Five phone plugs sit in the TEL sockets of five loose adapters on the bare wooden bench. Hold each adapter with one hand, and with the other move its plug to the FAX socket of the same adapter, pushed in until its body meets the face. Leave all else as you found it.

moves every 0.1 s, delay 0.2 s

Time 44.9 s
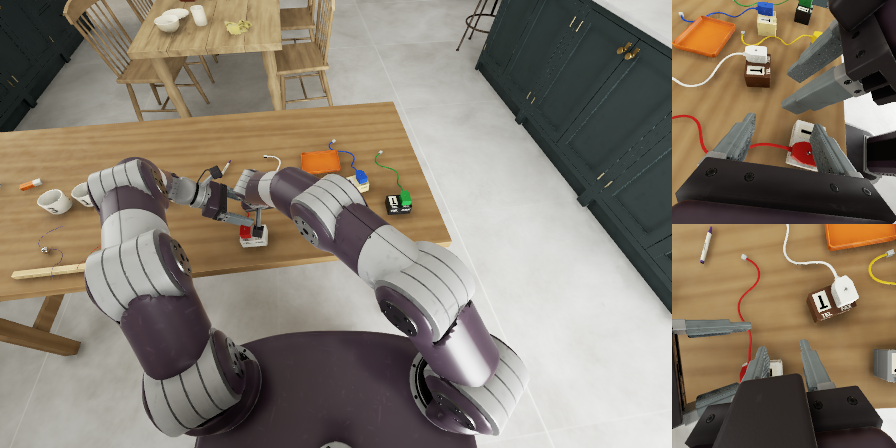C556 R448669376491588546598500519045e497583308 L435672374573567515520501402076e418587321

R480499480500504500500 L484500482499505501500
R488499487 L491499488499503500500
R495499493500501501500 L496499494500502500500
hold
hold
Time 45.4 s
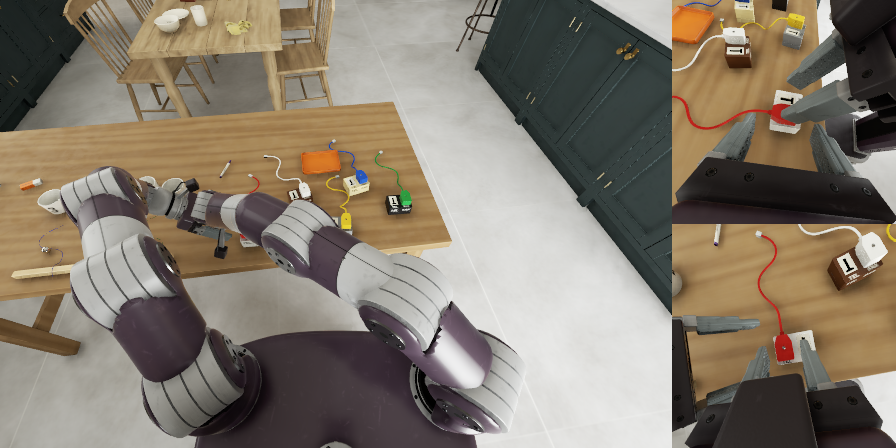C556 R434669363496588546600499510045e488587301 L424673363574567508510500401076e412587317

hold
hold
R501505501 L503508498
R501511502500499500500 L506518497
R501517503 L511526498
R501520502 L514528500
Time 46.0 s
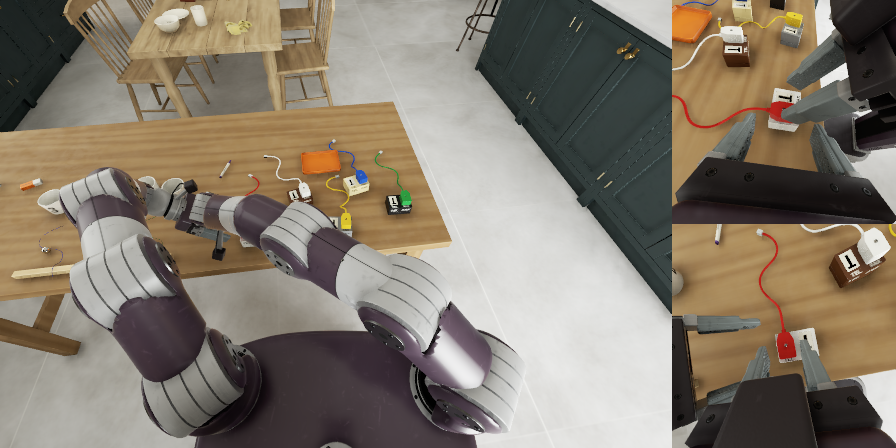C556 R434670363496588547600500509045e488588301 L424674363574567507509500400076e411588317

R501518501 L515524500
R501514500 L514517500
R501508499 L510509500
R501503499 L506504499
hold
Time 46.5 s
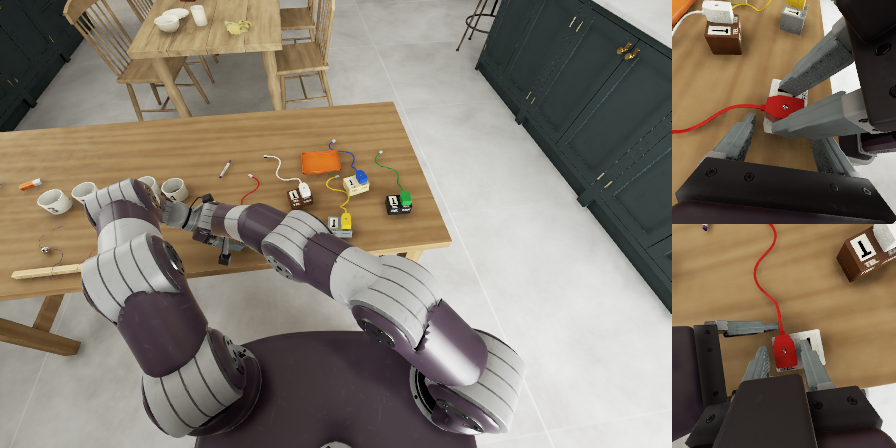C556 R434680364496589546599500510045e487595302 L430687363574567507509500400076e413596320

hold
R501499499
R501499499500500500475 L501499500499500500468
hold
L501499499500500500500
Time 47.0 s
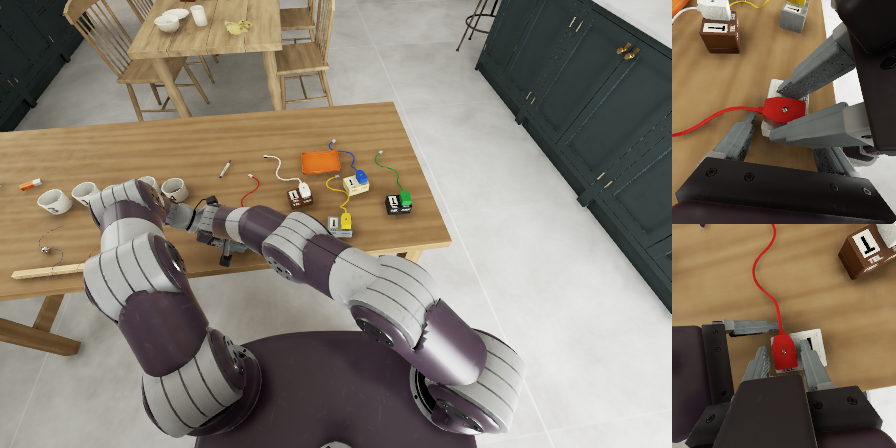C556 R434681364495588546599500510045e487596302 L431688363574567507509500400076e414597320

hold
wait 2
R501495500 L501499499
R501491500 L501500499
R501488500
R501486499
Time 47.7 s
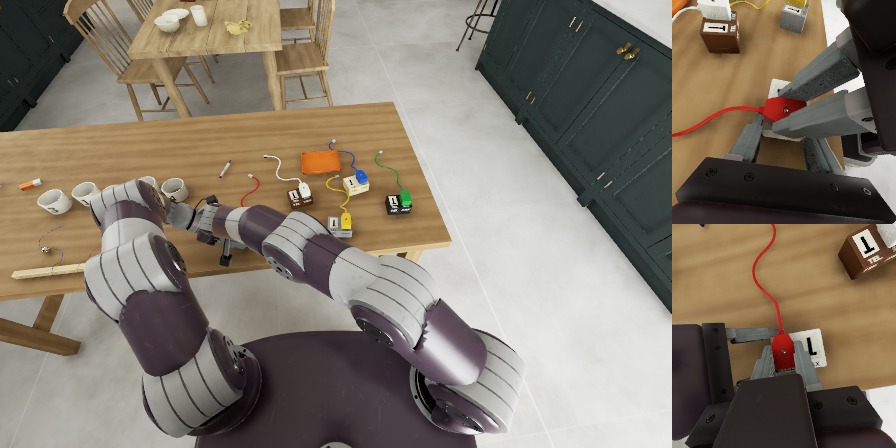C556 R434680364495589546599500510029e487596302 L431688363574566507509500400054e414597320

R501485499
R502488499
R506493499
R511495500
R518498501
